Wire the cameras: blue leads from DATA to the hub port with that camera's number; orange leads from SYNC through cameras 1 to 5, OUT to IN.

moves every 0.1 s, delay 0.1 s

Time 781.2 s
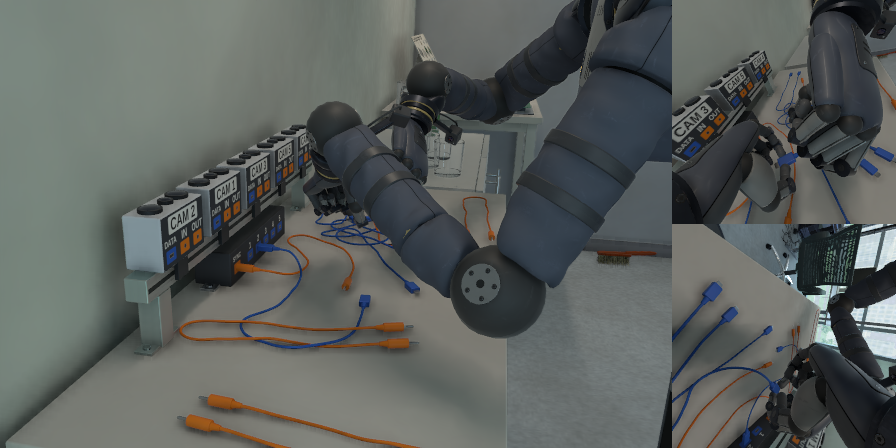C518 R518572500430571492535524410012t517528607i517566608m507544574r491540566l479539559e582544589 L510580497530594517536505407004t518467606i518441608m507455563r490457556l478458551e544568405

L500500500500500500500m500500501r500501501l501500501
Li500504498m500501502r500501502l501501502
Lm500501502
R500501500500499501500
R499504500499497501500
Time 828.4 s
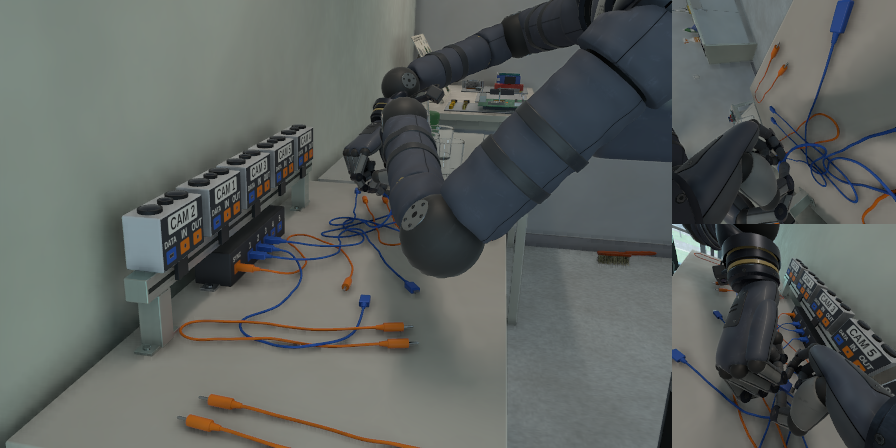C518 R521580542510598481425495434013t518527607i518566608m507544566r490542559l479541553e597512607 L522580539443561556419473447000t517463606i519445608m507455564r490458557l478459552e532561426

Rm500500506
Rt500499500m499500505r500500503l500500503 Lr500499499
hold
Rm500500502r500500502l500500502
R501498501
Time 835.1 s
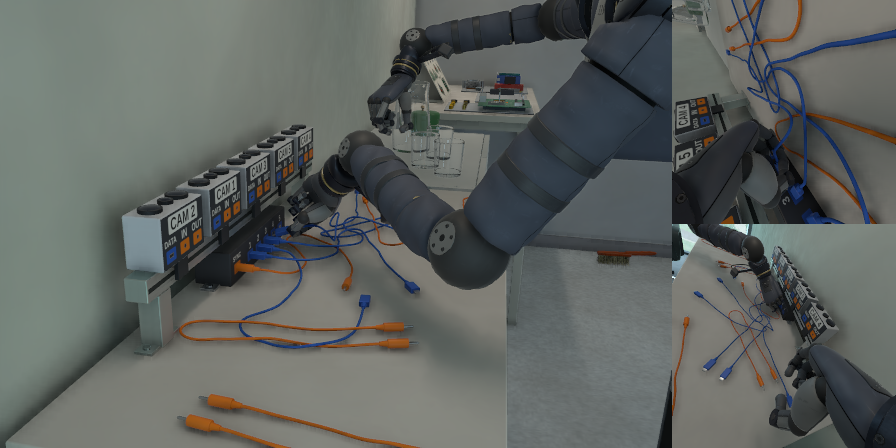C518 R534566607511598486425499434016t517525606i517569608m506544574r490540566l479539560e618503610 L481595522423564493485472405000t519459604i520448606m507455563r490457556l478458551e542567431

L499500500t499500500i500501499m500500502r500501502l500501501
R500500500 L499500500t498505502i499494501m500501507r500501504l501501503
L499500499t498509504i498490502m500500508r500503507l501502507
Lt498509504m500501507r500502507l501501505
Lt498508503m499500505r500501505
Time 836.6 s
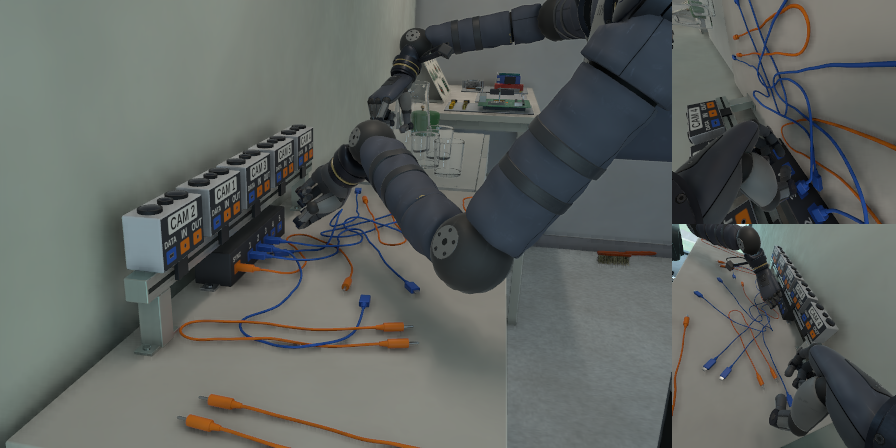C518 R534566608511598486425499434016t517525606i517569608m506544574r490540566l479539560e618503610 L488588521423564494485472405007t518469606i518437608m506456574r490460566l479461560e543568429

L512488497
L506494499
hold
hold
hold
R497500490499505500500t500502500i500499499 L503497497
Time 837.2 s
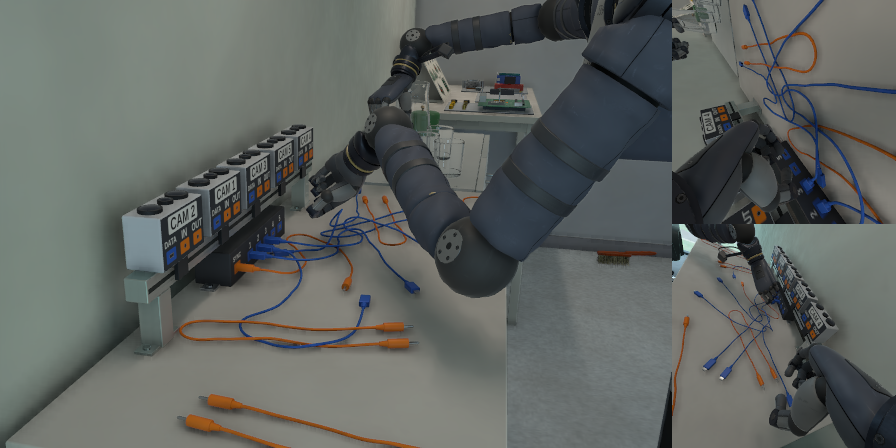C518 R534566608511598486425499434016t517525606i517569608m506544574r490540566l479539560e618503610 L491585520423564493485472405012t518472606i518434608m506456574r490460566l479461560e543568429

R494501479499510501500t500503499i500496498m500500499r500500499l500500499 L505494493
R490503465500514501500t500503500i500496500m501500500r500500501l500501500 L506493485
R486504454500517500500t500501500i500499500m501500500r500500501l500501500 L506492479
R483505448500517500500t500503499i500497499m500500498r500500499l500500499 L504493477
R482506447500517501500t500501500i500499500m499500500r499500500l500499500 L502495476
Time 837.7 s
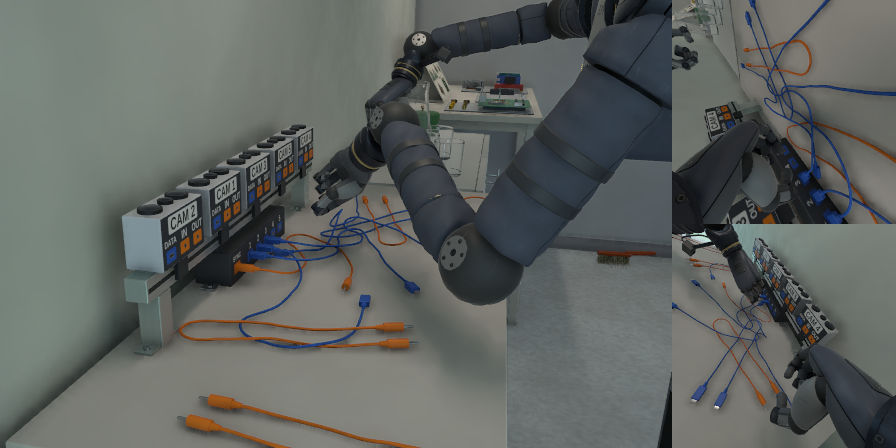C518 R529567591507598484412498452011t517528606i517566607m507544574r490540566l479540559e622502609 L494581514423564493485472405012t518472606i518434608m506456574r490460566l479461560e544569422

R482507447500517501500t500501500i500497500m499500500r500500499e489502501 L501496476
R482508447499517501500t500501501i500499501m500500502r500500501e482504501 L501496476e502502480
R482508448499516501500t500501500i500498500m500500501 L500496476e502502480
R482509450500516501500t500499500i500500501 L499497476e501501480
R481511450500517501500t501500500 L498496476e501498479
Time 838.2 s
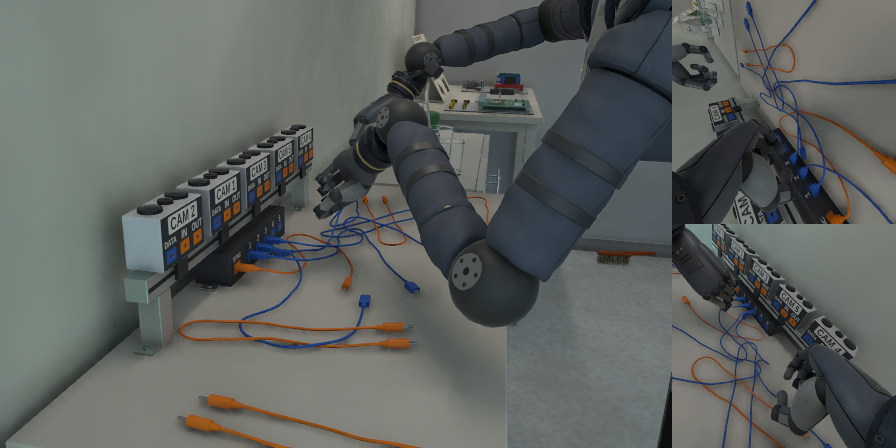C518 R520571563501598482402497480008t517531606i518563608m506543574r490540566l478539559e611506610 L494579501423564493485472405012t518472606i518434608m506456574r490460566l479461560e545570411

R480513450500517501500t500500501 L499498476e502498478
R479515451500517501500t500501500i500500499 L499498476e503497478
R479517452500517501500 L498498475e503497477
R479522457500517501500 L498498476e502496478
R479526464500516501500 L498498478e502496480
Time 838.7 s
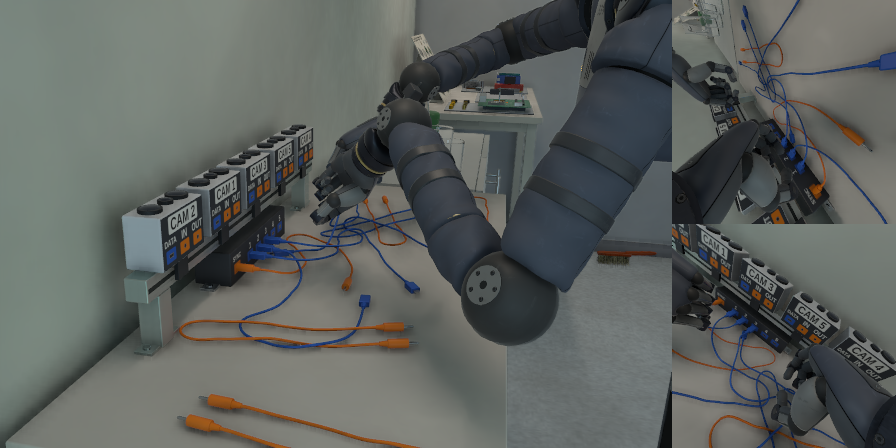C518 R509580537495598483401496510008t518531606i518563607m506543574r490540566l478539559e586521602 L494578488423564494485472405012t518472606i518434608m506456574r490460566l479461560e547568398

R484524476500512501500 L498498483e502496484
R490520489501507501500 L499499489e502497489
R496512498 L500499495e501498495
R499505500500501500500 Le500500499
hold
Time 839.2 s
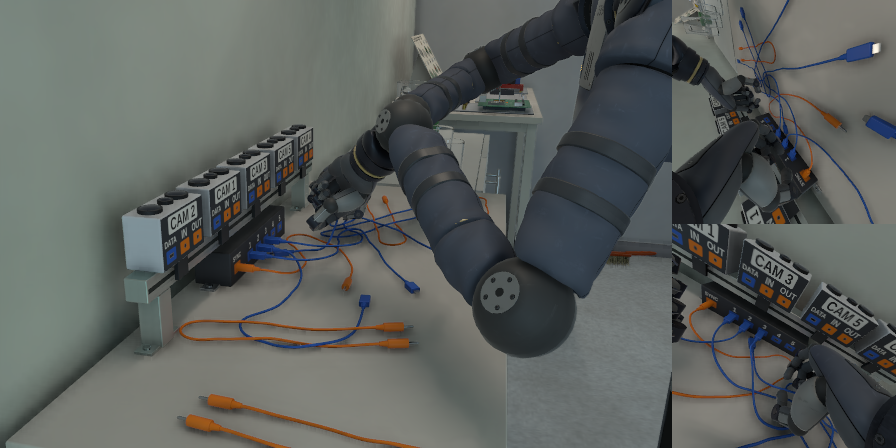C518 R503590528491598485403495525008t518531606i518563607m506543574r490540566l478539559e577529595 L493577481423564493485472405012t518472606i518434608m506456574r490460566l479461560e547567393

hold
hold
hold
R499504501
R496510501
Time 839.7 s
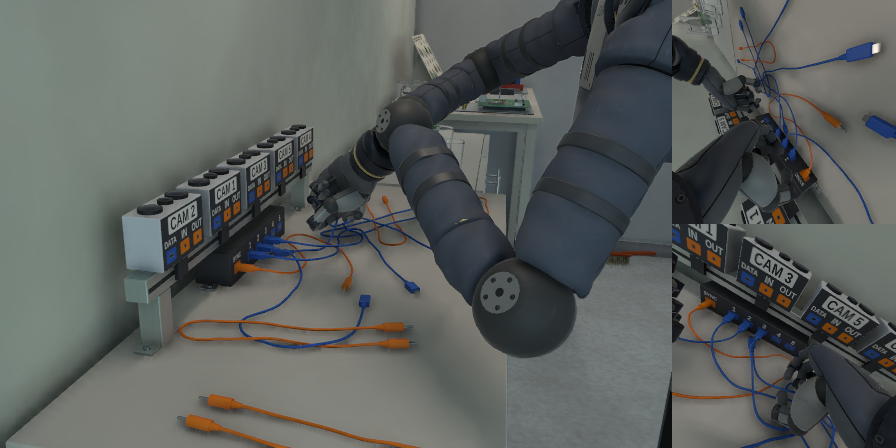C518 R503590528491598485403495525008t518531606i518563607m506543574r490540566l478539559e577530595 L493577481423564493485472405012t518472606i518434608m506456574r490460566l479461560e547567393

R495516501
R496518501
R498515500
R499510500
R500506500
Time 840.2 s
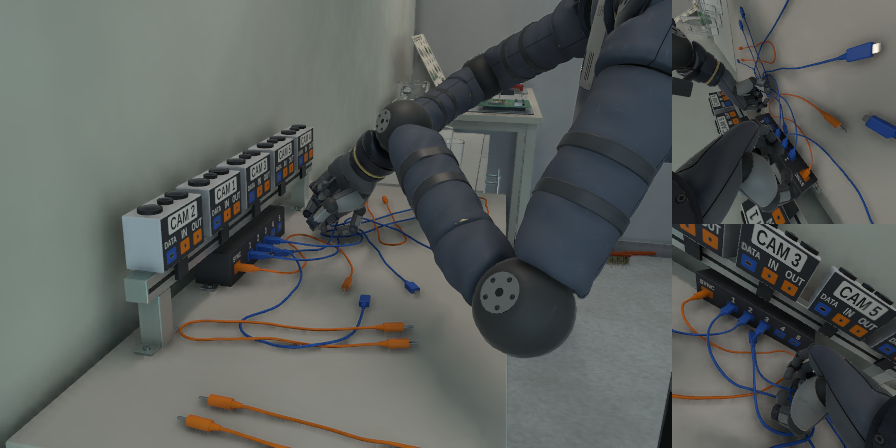C518 R501597528491598484403495525008t518531606i518563607m506543574r490540566l478539559e577533593 L493577481423564493485472405012t518472606i518434608m506456574r490460566l479461560e547567393

R500502500
hold
Rt500504500i500496500
Rt500505500
Ri501495500
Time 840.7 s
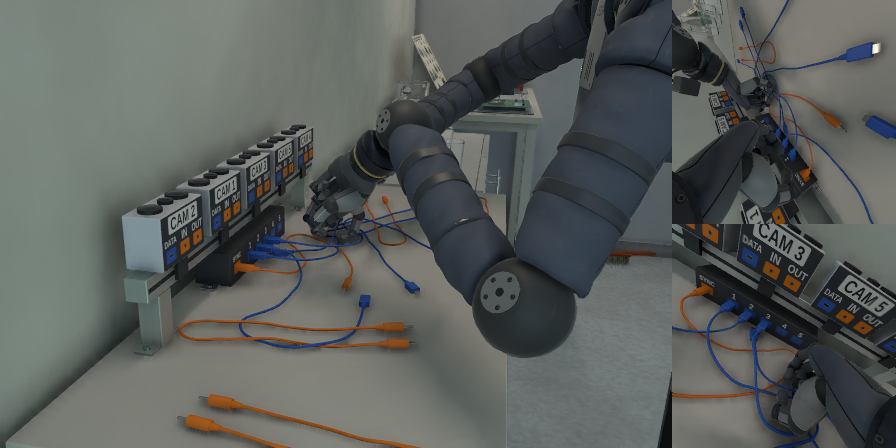C518 R501598528491598485403495525003t518534606i518561608m506543574r490540566l478539559e577534593 L493577481423564493485472405012t518472606i518434608m506456574r490460566l479461560e547567393

Ri501495500
Rt500501500i501495500
Rt500501500i500495500
Rt500502500i500495500
Rt500503500i500495500
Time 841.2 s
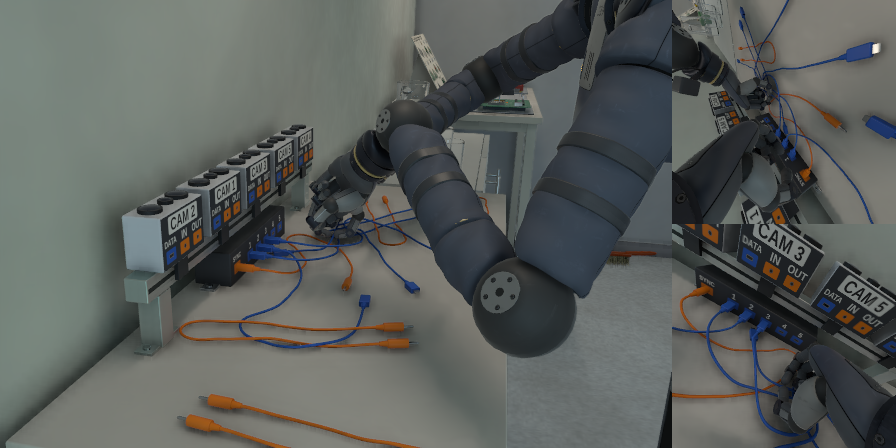C518 R501598528491598485403495525000t518537606i519554608m506543574r490540566l478539559e577533593 L493577481423564493485472405012t518472606i518434608m506456574r490460566l479461560e547567393

Rt500503500i501495499
Rt500504500i501495499
Rt500505500
hold
Rt500503498i500496497r500500499
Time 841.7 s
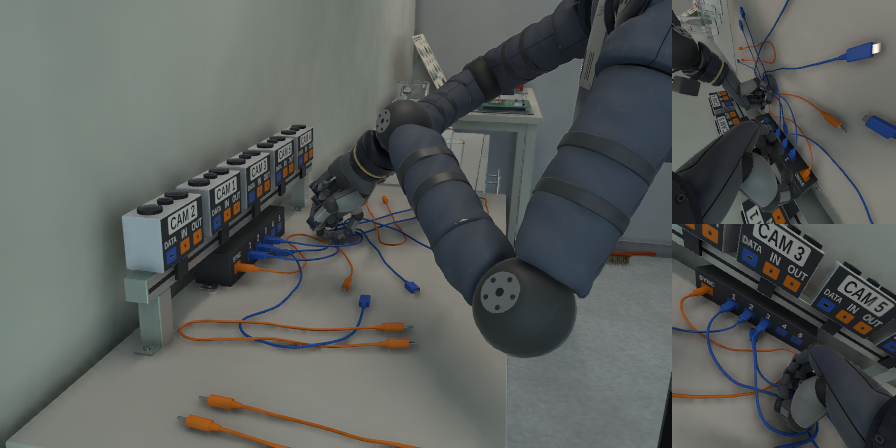C518 R501598528491598485403495525000t518539608i519551609m506543574r490540566l478539559e577533593 L493577481423564493485472405012t518472606i518434608m506456574r490460566l479461560e547567393

Rt500506496i501494495m500500497r500500497l501501498
hold
Rm500500497r500500497l501500497
Rm500500497r500500497l500500498
Rm500500497r500500497l500500498
Rm500500497r500500497l500500498
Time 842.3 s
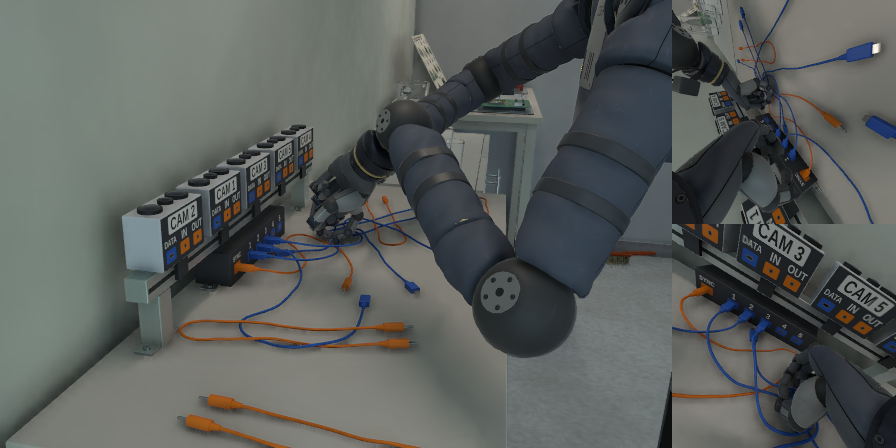C518 R501598528491598485403495525000t517539608i519551609m506543569r490540561l479540556e577533593 L493577481423564493485472405012t518472606i518434608m506456574r490460566l479461560e547567393

R500500501m500500497l500501498
R501498504m500500497r500501498l500501498
R503497509
R505494514m500501498r500501499l500501499
R507492518r500501499l500501499
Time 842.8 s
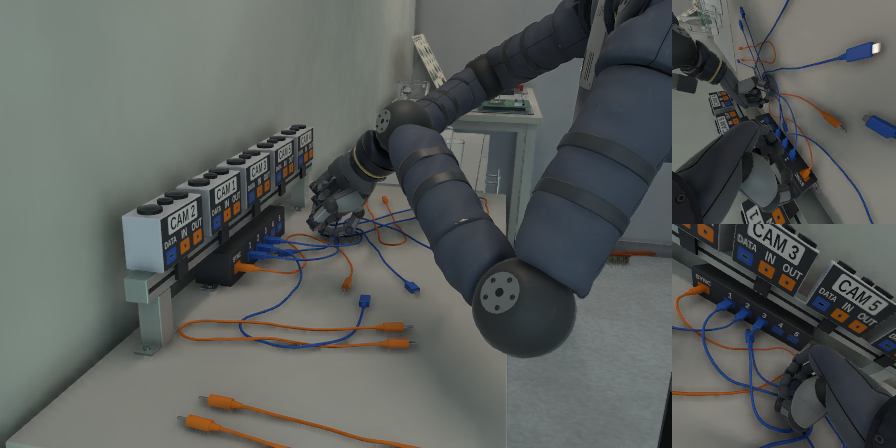C518 R502597532491598485403495525000t517539608i519551609m506544565r490541558l478541553e579532595 L493577481423564493485472405012t518472606i518434608m506456574r490460566l479461560e547567393

R509491519
R511490518r499501499
R512488515
R513486512
R513485509
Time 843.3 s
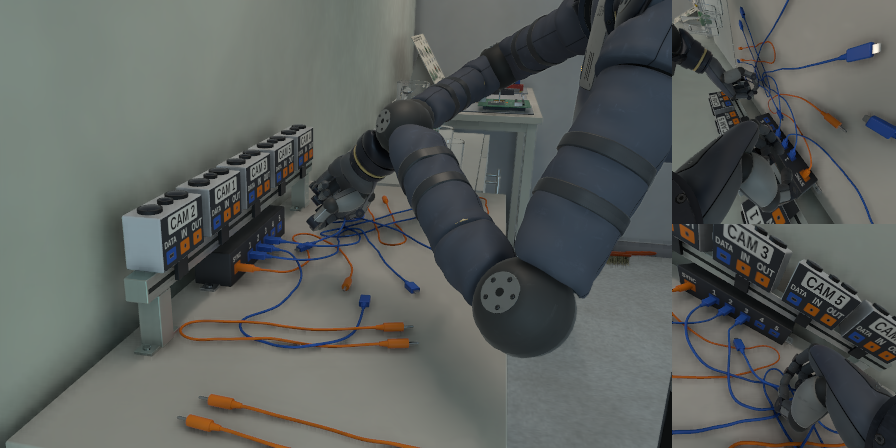C518 R508591541491598484403495525000t517539608i519551609m506545564r490542557l478541552e588526601 L493577481423564493485472405012t518472606i518434608m506456574r490460566l479461560e547567393

R511485506
R508487502
R505491500
hold
R501499500
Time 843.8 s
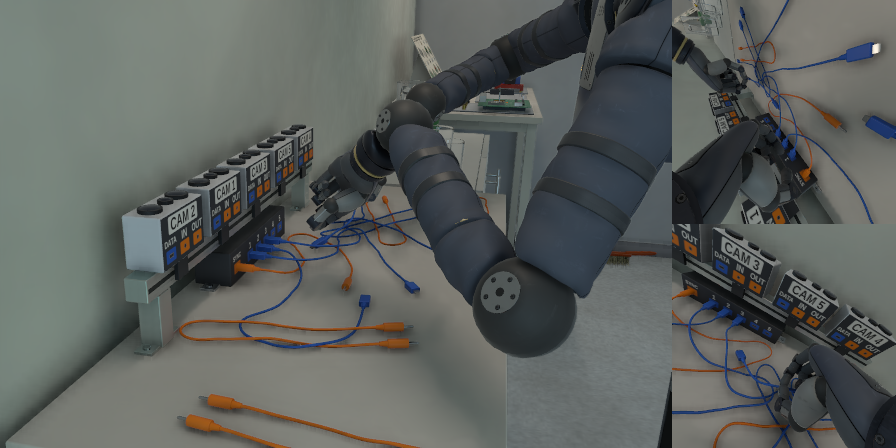C518 R511586542491598485403495525000t517539608i519551609m506545564r490542557l478541552e592523604 L493577481423564493485472405012t518472606i518434608m506456574r490460566l479461560e547567393

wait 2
R500499500
R500495500499499500500
R500490500498498501500
R502486499496496501500
R504483497494493501500e510485506
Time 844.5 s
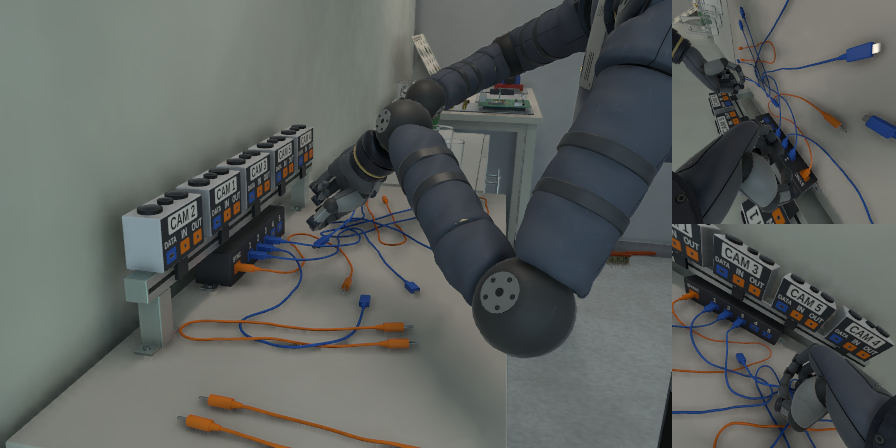C518 R512583542491598482403495523000t517539608i519551609m506545564r490542557l478541552e594521605 L493577481423564493485472405012t518472606i518434608m506456574r490460566l479461560e547567393

R505482496492491502500
R506483495490490502500
R506485494489489501500
R506487495490489501500
R504491497492491500500
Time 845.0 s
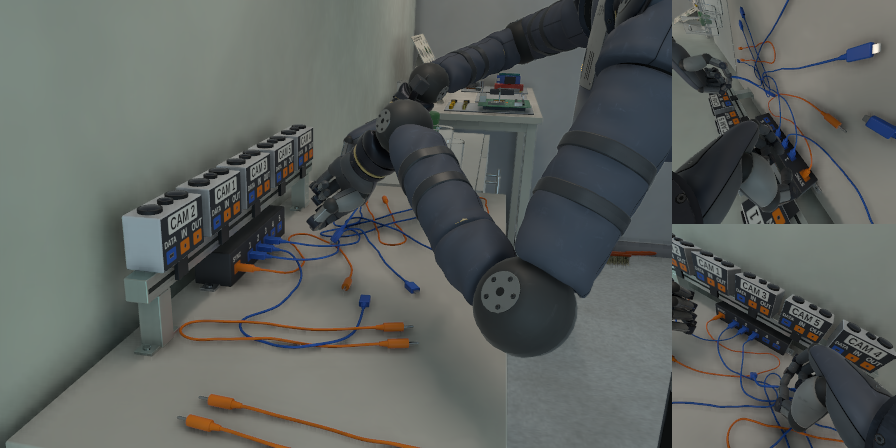C518 R515574539493594465400495506000t517539608i519551609m506545564r490542557l478541552e602513608 L493577481423564493485472405012t518472606i518434608m506456574r490460566l479461560e547567393

R503495498494494500500
R501497498496497500500
hold
hold
hold
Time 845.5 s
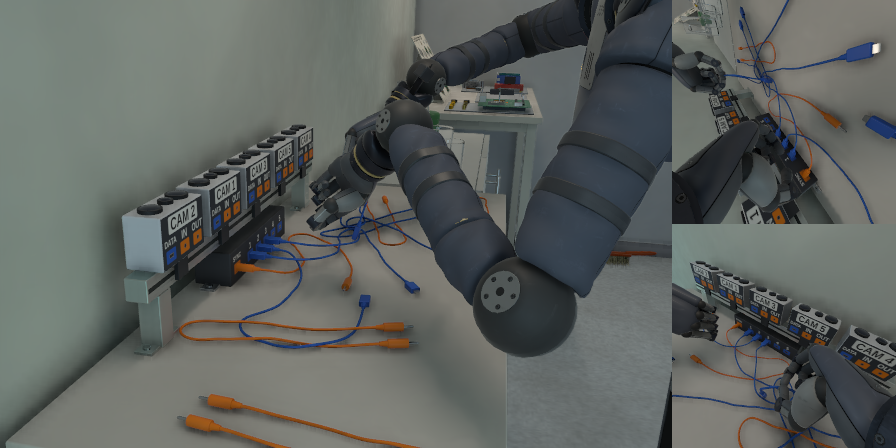C518 R516572538496591458400495499000t517539608i519551609m506545564r490542557l478541552e603512608 L493577481423564493485472405012t518472606i518434608m506456574r490460566l479461560e547567393

R502496499500499500500
R505493497500497500500
R508491492500495500500
R511492488500493500500
R513494485500491500500
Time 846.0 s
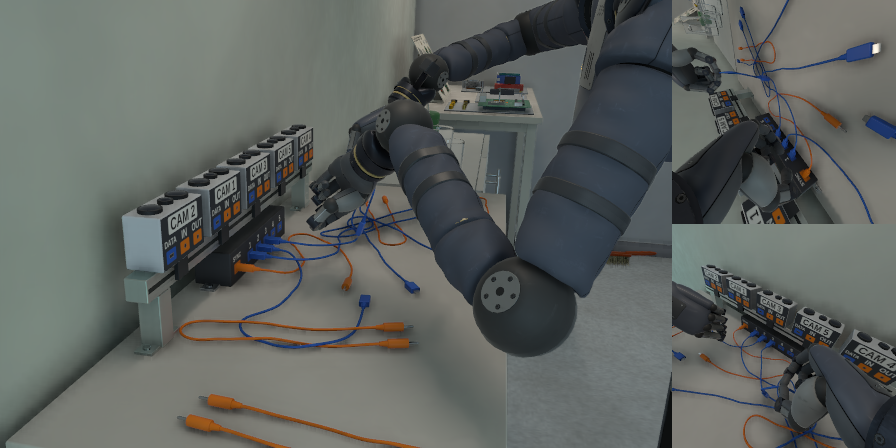C518 R519568535499591458400495492000t517539608i519551609m506545564r490542557l478541552e604510609 L493577481423564493485472405012t518472606i518434608m506456574r490460566l479461560e547567393

R514497484500491500500
R513500484500491500500
R513502483500491500500
R512503483500491500500
R512504484499491500500
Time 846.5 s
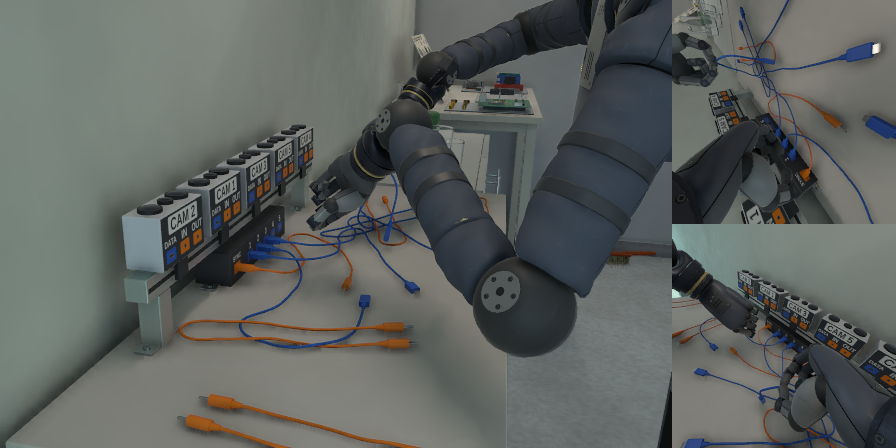C518 R526568526506591458403495476000t517539608i519551609m506545564r490542557l478541552e603511608 L493577481423564493485472405012t518472606i518434608m506456574r490460566l479461560e547567393

R512506484499491500500
R512507484500492500500
R510509486500492500500
R508511488500492500500
R505510492500495500500
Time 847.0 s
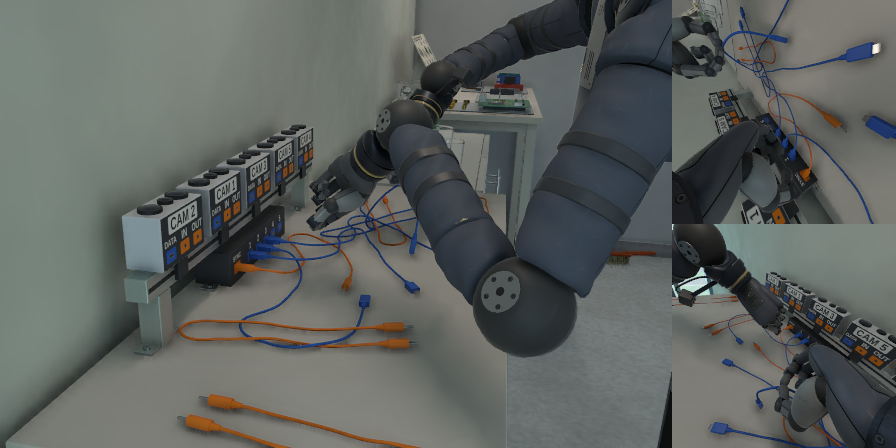C518 R532573519512590459408495461000t517539608i519551609m506545564r490542557l478541552e600513608 L493577481423564493485472405012t518472606i518434608m506456574r490460566l479461560e547567393

R503508496500497500500
hold
hold
hold
R496500502e496496500
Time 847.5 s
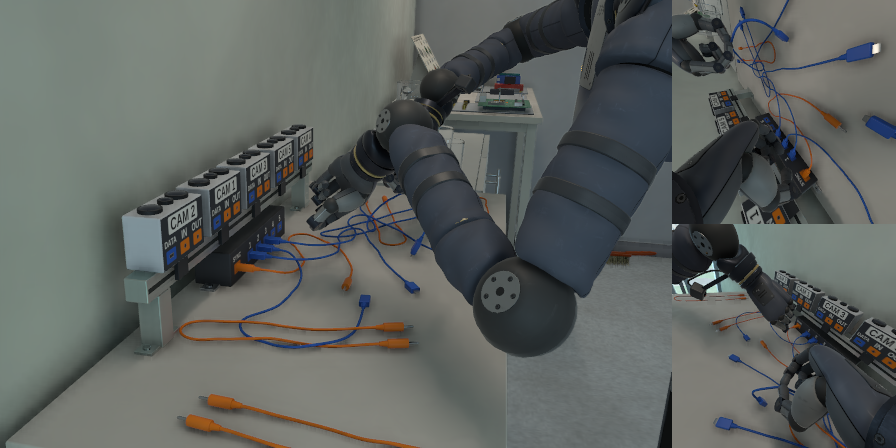C518 R533575518513590459409495459000t517539608i519551609m506545564r490542557l478541552e599514607 L493577481423564493485472405012t518472606i518434608m506456574r490460566l479461560e547567393

R492500505501499500500
R487501509502499501500
R483503512503498501500
R483505513503498501500
R484506513504497502500
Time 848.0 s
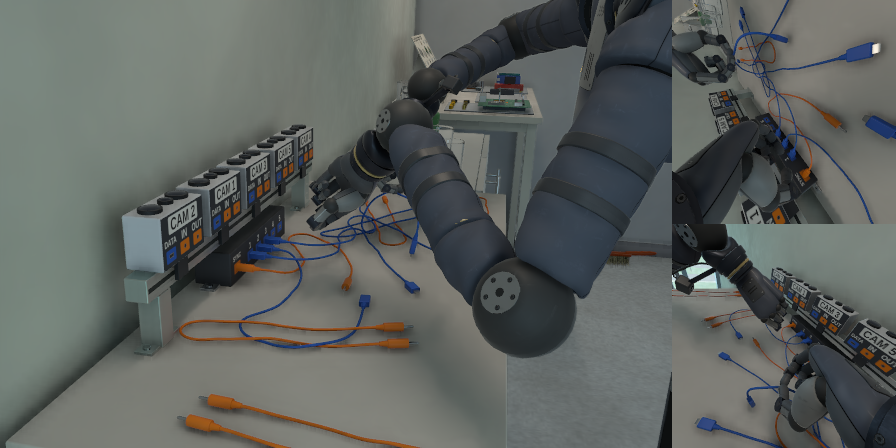C518 R526576522513592463410495456000t517539608i519551609m506545564r490542557l478541552e595513607 L493577481423564493485472405012t518472606i518434608m506456574r490460566l479461560e547567393

R486509512505497503500
R487511512506496503500
R490514511507495503500
R492516510507495504500
R496519507506496504500
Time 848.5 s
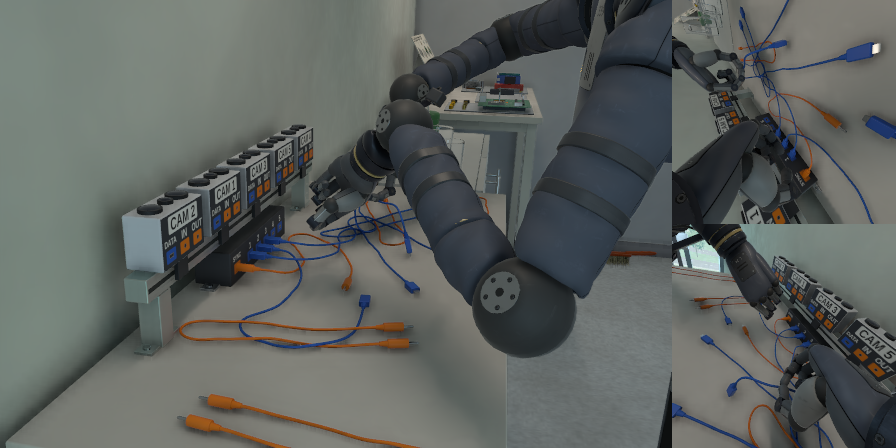C518 R520583529510596474414495448000t517539608i519551609m506545564r490542557l478541552e591514606 L493577481423564493485472405012t518472606i518434608m506456574r490460566l479461560e547567393

R498520505506496504500
R501520503505497504500
R503519501504497503500
R503514499
R503509499
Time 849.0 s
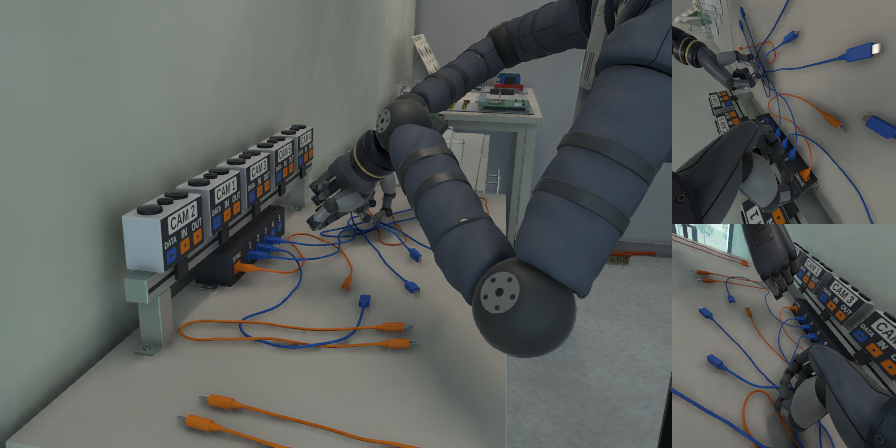C518 R520593531506598482418495443000t517539608i519551609m506545564r490542557l478541552e590518604 L493577481423564493485472405012t518472606i518434608m506456574r490460566l479461560e547567393

R502504499
R501501500501500500500
R500500500
hold
hold
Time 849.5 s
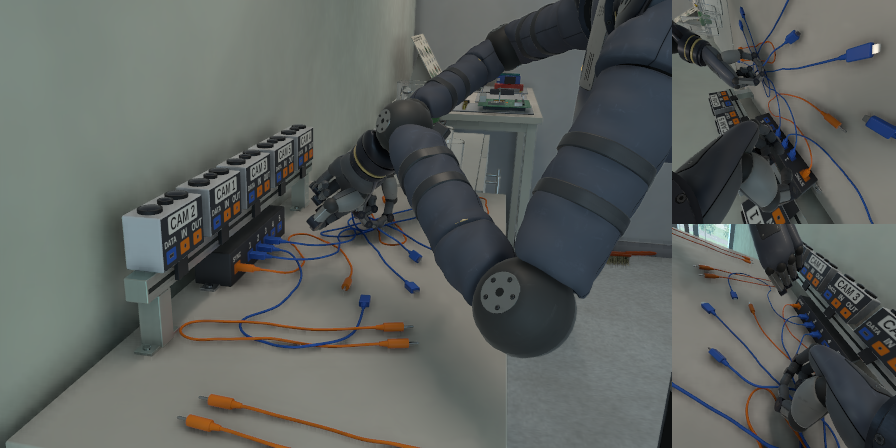C518 R520594531506598483418495443000t517539608i519551609m506545564r490542557l478541552e590518604 L493577481423564493485472405012t518472606i518434608m506456574r490460566l479461560e547567393

R500501498501504501500
R499501496502509501500
R498502494502513501500
R497503493503516502500
R496504493504517502500
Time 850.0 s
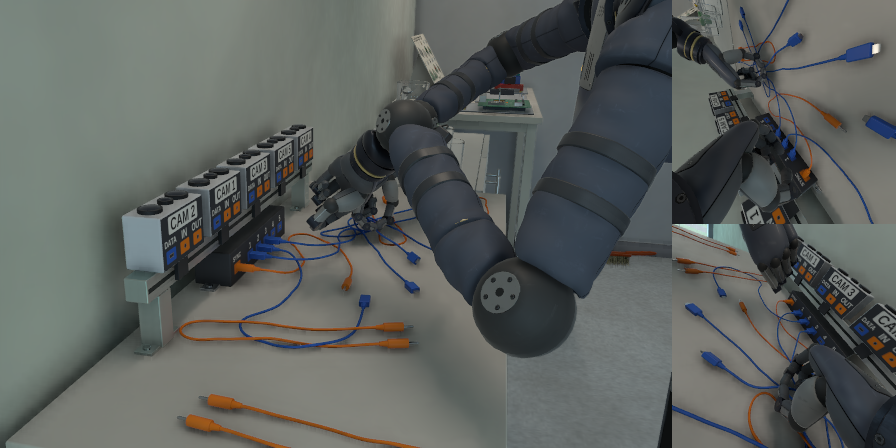C518 R519595528502599486409496458000t517539608i519551609m506545564r490542557l478541552e591524603 L493577481423564493485472405012t518472606i518434608m506456574r490460566l479461560e547567393

R496503493504517502500
R497501494503513501500
R498501496502509501500e496507496
R499500499501505501500
hold
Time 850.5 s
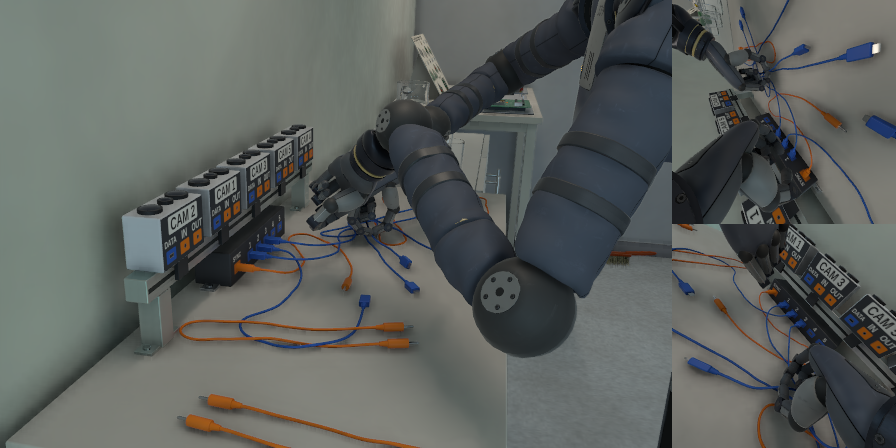C518 R518596526497599490403495478000t517539608i519551609m506545564r490542557l478541552e590530600 L493577481423564493485472405012t518472606i518434608m506456574r490460566l479461560e547567393

hold
hold
hold
R502501499500496500500
R504502499500492500500
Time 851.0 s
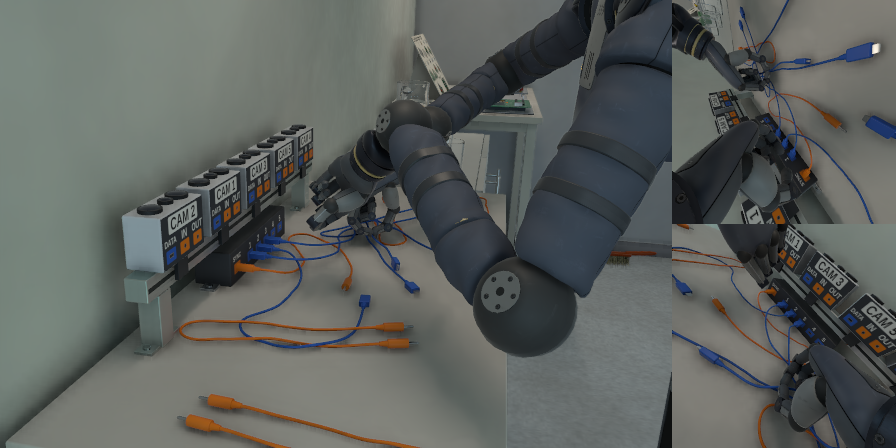C518 R518596526497599490403495476000t517539608i519551609m506545564r490542557l478541552e590530600 L493577481423564493485472405012t518472606i518434608m506456574r490460566l479461560e548567393

R507503500500489500500
R510503500500487500500
R510504499500486500500
R509504498500486500500
R507502499499489500500
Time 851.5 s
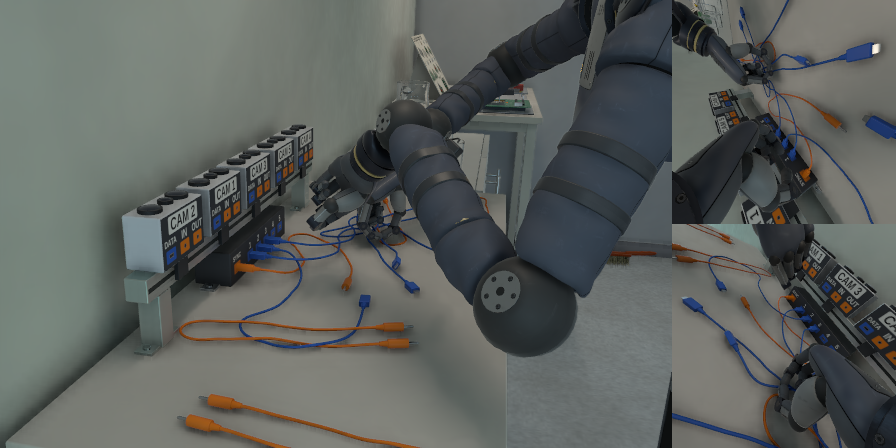C518 R523598526499600490411495454000t517539608i519551609m506545564r490542557l478541552e591526602 L493577481423564493485472405012t518472606i518434608m506456574r490460566l479461560e548567393

R505501500499492500500t500505497
Rt500502497i500499497m500500502r500500502l501499501
Rt500495499i499508499m500501504l501498503
Rt500489500i498514499m500499505r500500505l501498506
Rt500489502m500499504r500499504
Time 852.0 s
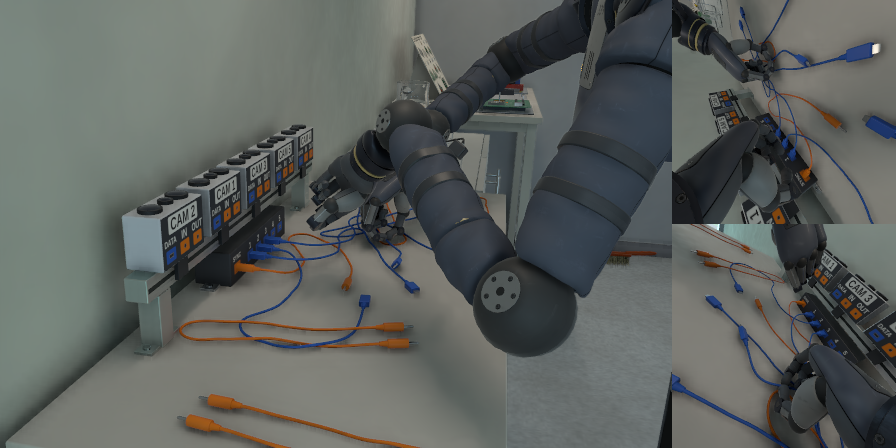C518 R524598526500599489415494448002t517534606i518559607m506545568r490542560l479539555e591524603 L493577481423564493485472405012t518472606i518434608m506456574r490460566l479461560e548567393

Rt500493501i499507500m500500502r500500502l500500504
R500500500t500498499m500500505r500500502l500500502
Rr500500502
hold
Rr500500501
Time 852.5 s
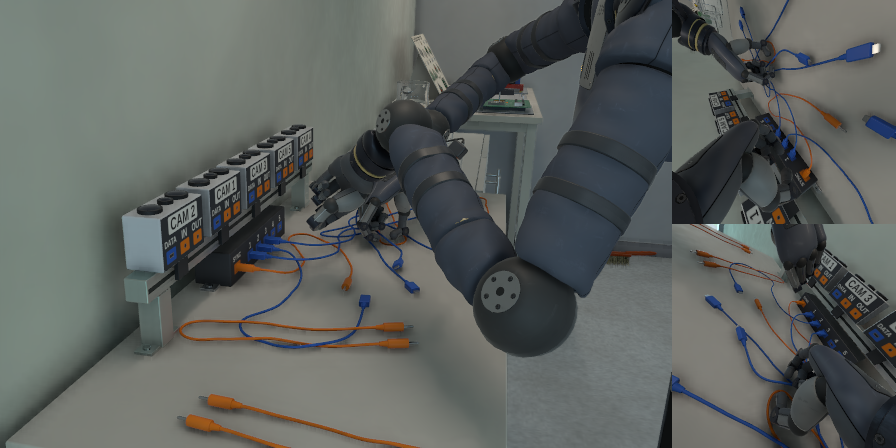C518 R524598526500599489415494448012t517528606i517566608m506544574r490541565l479539559e591524603 L493577481423564493485472405012t518472606i518434608m506456574r490460566l479461560e547567393

Rr500499501
hold
R500498500
R500488500r500500501
R500477500
R500474500501499499500
R500475499
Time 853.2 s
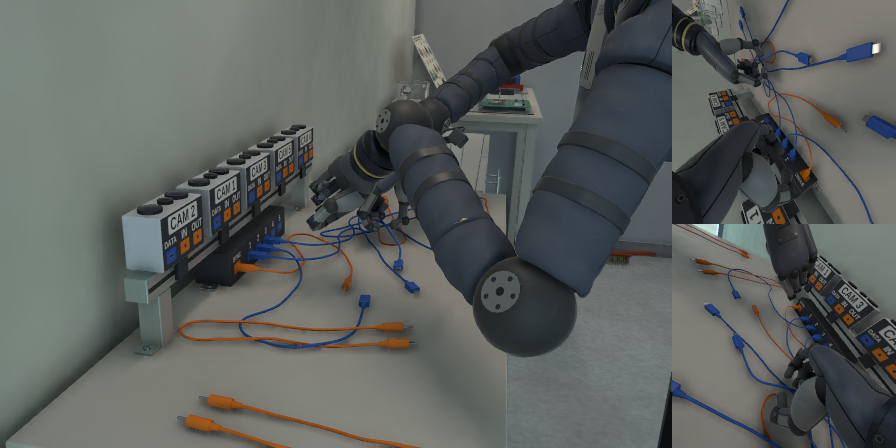C518 R524591526500599490415495448012t517528606i517566608m506544574r490540566l479539559e592520604 L493577481423564493485472405012t518472606i518434608m506456574r490460566l479461560e547567393

R500479499500500500500
R500483500
R500490500
hold
hold
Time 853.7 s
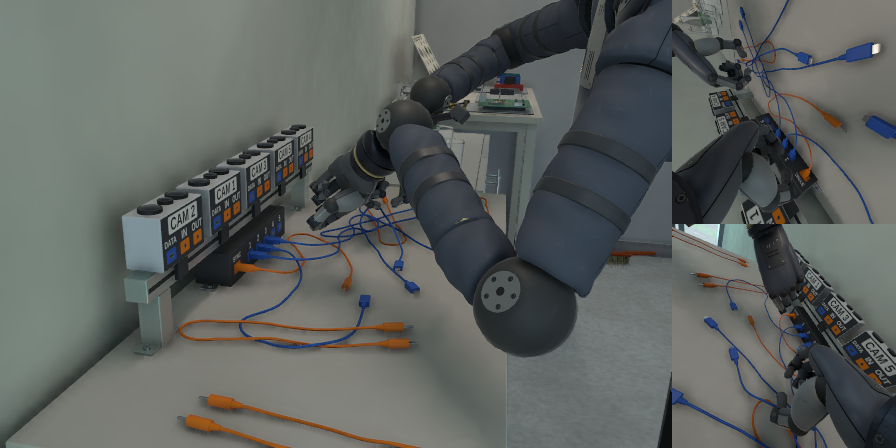C518 R524583526500599490415495448012t517528606i517566608m506544574r490540566l479539559e592517605 L493577481423564493485472405012t518472606i518434608m506456574r490460566l479461560e547567393

hold
R501496499499493499500 L502497495501500498500
R501492497499485499500 L505495489501500496500
R500489493498476498500 L508494481502500494500
R500490488498469497500 L509493475503499493500
R499490485498466497500 L510493472503499493500
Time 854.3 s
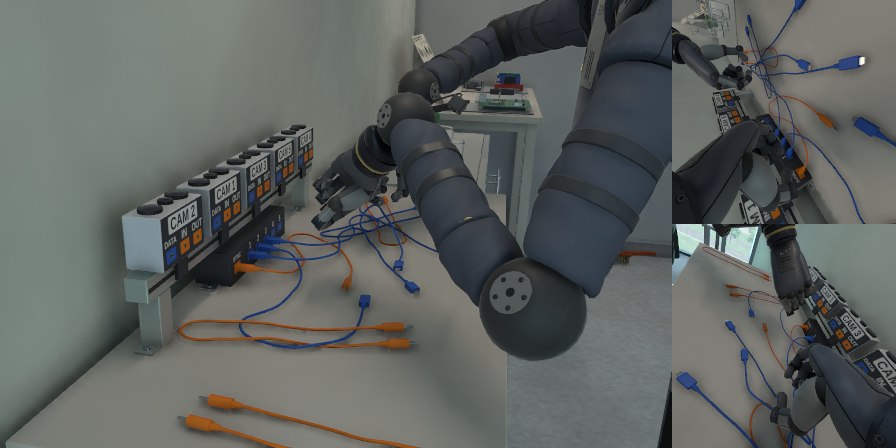C518 R524580523507599489436496423012t517528606i517566608m506544574r490540566l479539559e587512604 L496575474429570495483476404012t518472606i518434608m506456574r490460566l479461560e549565386

R501493484498465497500 L510493472502500493500
R502494484497465497500e468504485 L510493472502500493500
R502495483498465496500 L509493472502499493500e510488473
R502497483499465496500 L509494471502499493500e512487472
R502499483499465496500 L509494471502500493500
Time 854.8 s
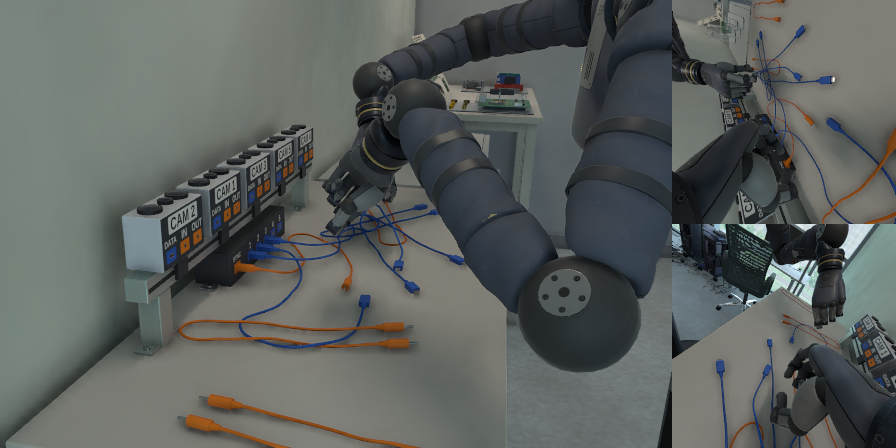C518 R526577515519598494494495400012t517528606i517566608m506544574r490540566l479539559e569514596 L502572459438579498482483403012t518472606i518434608m506456574r490460566l479461560e554558371

R502501483500465496500 L509494471502500493500
R502502483501465496500 L509494472502500493500
R502503483501466497500e462503462 L509495472502500493500
R502505483502466497500e465501460 L509495471502500493500
R503507484503466497500e468503457 L509495471502500493500
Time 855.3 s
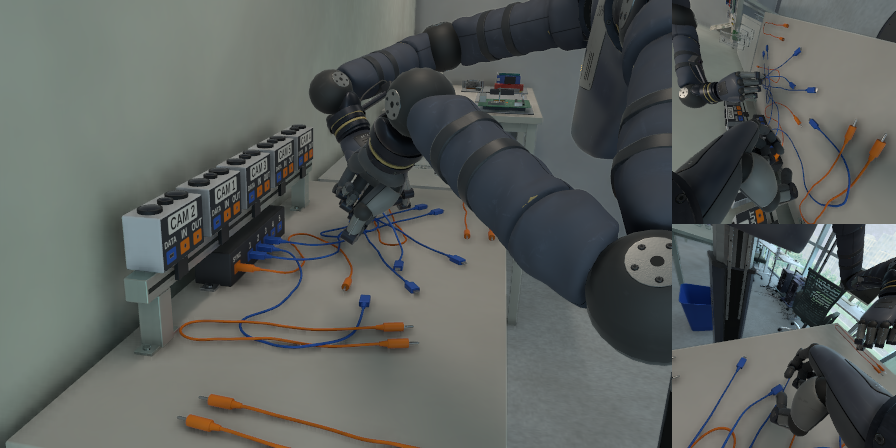C518 R527578506524596510555494417012t517528606i517566608m506544574r490540566l479539559e549517577 L508569444449586501480489403012t518472606i518434608m506456574r490460566l479461560e561545354

R503509484503466497500e471504454 L509495471502500493500
R503512485503466498500e475504454 L509495471502501493500e521466475
R503516486503467498500e479505454 L509495472502501493500e522470480
R503521488503469499500e485507457 L509495474502501493500e522480485
R502523491503473499500e489509462 L508495476502501493500e520490492
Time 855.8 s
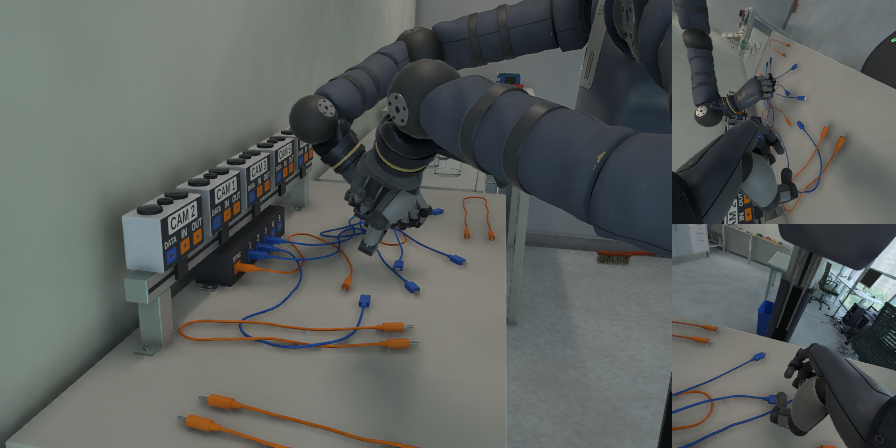C518 R528586499517595528593494463012t517528606i517566608m506544574r490540566l479539559e537520553 L513566429460591506477496403012t518472606i518434608m506456574r490460566l479461560e573529343

R502521495502480499500 L505496482502500494500e516498496
R501517497501488500500 L503498489501500495500
R500510499 L502499495
R500504501
R500500501500500500500
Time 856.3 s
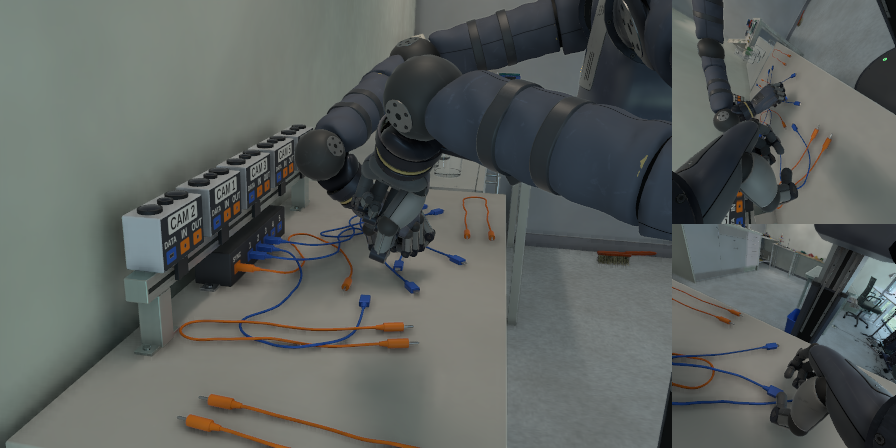C518 R528593498511594533598494483012t517528606i517566608m506544574r490540566l479539559e536523544 L515565423467594508477500403012t518472606i518434608m506456574r490460566l479461560e577529342

hold
R500500500
R500504500
R500510500
R501516500
R500518500
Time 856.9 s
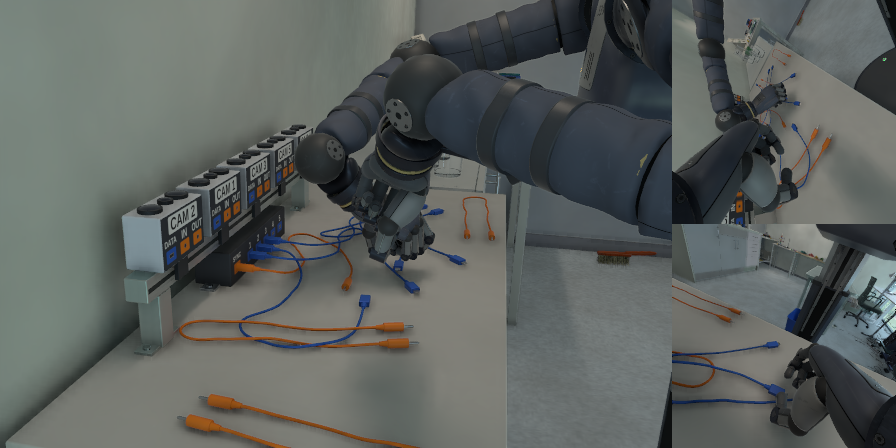C518 R528596498511594533598494483012t517528606i517566608m506544574r490540566l479539559e537526543 L515565423467594508477500403012t518472606i518434608m506456574r490460566l479461560e577529342

R500515500500501501500
R500510500
R501505500500500500500
hold
R501503501t499500501
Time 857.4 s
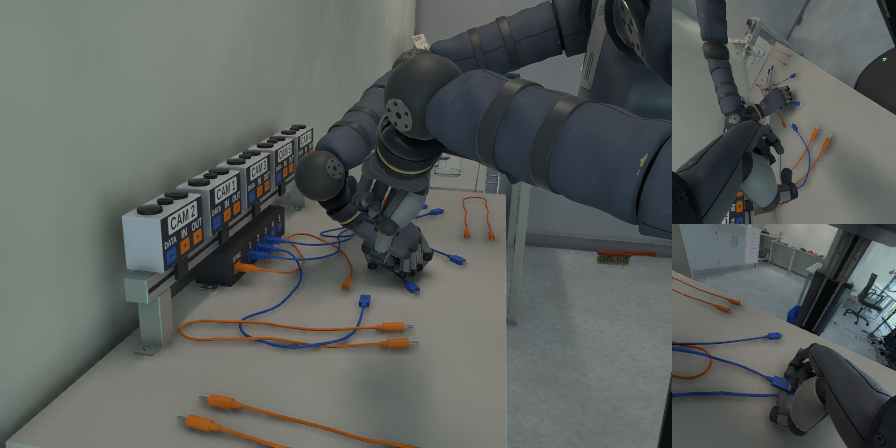C518 R528601498511594533598495482011t519528605i517566608m506544574r490540566l479539559e537528542 L515565423466594508477500403012t518472606i518434608m506456574r490460566l479461560e577529342

Rt498499502i500496500
Rt499499502i501495500
Ri501495500
Ri501495500
Ri500495500
